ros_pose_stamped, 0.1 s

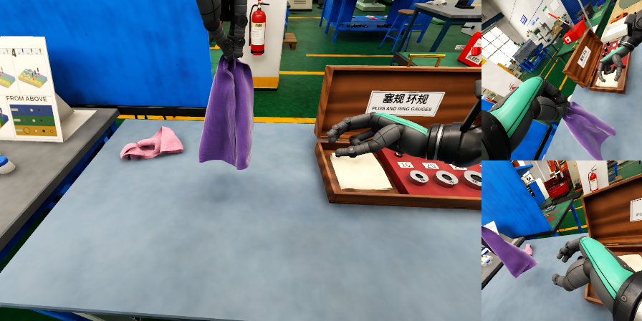R 491 -164 171, -5 88 -47, 100 5 -1, 34, tips 15 22 124, 24 71 126, 6 71 125, -10 40 66, -21 39 59. L 499 43 343, 18 -18 -97, -69 68 -25, 0, tips 14 -38 125, 24 -47 124, 2 -47 125, -10 -43 56, -22 -42 51. Base. Head 4 36. Camera 149 6 444, 72 6 -70, 7 -100 -1
right_pose: {position: {x: 0.4911, y: -0.1641, z: 0.1708}, orientation: {x: -0.592, y: -0.621, z: -0.350, w: 0.375}}
right_gripper: {position: 0.0338}
right_thumb: {thumb_x: 0.0147, thumb_y: 0.0224, thumb_z: 0.1242}
right_index: {index_x: 0.0240, index_y: 0.0711, index_z: 0.1256}
right_middle: {middle_x: 0.0063, middle_y: 0.0713, middle_z: 0.1252}
right_ring: {ring_x: -0.0098, ring_y: 0.0403, ring_z: 0.0661}
right_little: {little_x: -0.0212, little_y: 0.0393, little_z: 0.0594}
left_pose: {position: {x: 0.4987, y: 0.0429, z: 0.3433}, orientation: {x: -0.381, y: 0.916, z: -0.118, w: 0.049}}
left_gripper: {position: 0.0000}
left_thumb: {thumb_x: 0.0137, thumb_y: -0.0384, thumb_z: 0.1254}
left_index: {index_x: 0.0244, index_y: -0.0467, index_z: 0.1245}
left_middle: {middle_x: 0.0023, middle_y: -0.0467, middle_z: 0.1251}
left_ring: {ring_x: -0.0099, ring_y: -0.0432, ring_z: 0.0560}
left_little: {little_x: -0.0219, little_y: -0.0418, little_z: 0.0507}
base: {forward: 0.0000, left: 0.0000, turn_left: 0.000}
head: {pan: 0.071, tilt: 0.627}

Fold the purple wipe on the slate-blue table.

right_pose: {position: {x: 0.4934, y: -0.1568, z: 0.1697}, orientation: {x: -0.581, y: -0.625, z: -0.350, w: 0.385}}
right_gripper: {position: 0.0341}
right_thumb: {thumb_x: 0.0149, thumb_y: 0.0218, thumb_z: 0.1242}
right_middle: {middle_x: 0.0063, middle_y: 0.0714, middle_z: 0.1252}
right_ring: {ring_x: -0.0098, ring_y: 0.0404, ring_z: 0.0656}
right_little: {little_x: -0.0210, little_y: 0.0393, little_z: 0.0594}
left_pose: {position: {x: 0.4985, y: 0.0435, z: 0.3429}, orientation: {x: -0.333, y: 0.934, z: -0.121, w: 0.043}}
left_thumb: {thumb_x: 0.0173, thumb_y: -0.0611, thumb_z: 0.1166}
left_index: {index_x: 0.0202, index_y: -0.0385, index_z: 0.1208}
left_middle: {middle_x: 0.0047, middle_y: -0.0385, middle_z: 0.1205}
left_ring: {ring_x: -0.0102, ring_y: -0.0426, ring_z: 0.0559}
left_little: {little_x: -0.0212, little_y: -0.0410, little_z: 0.0514}
base: {forward: 0.0001, left: -0.0002, turn_left: 0.000}
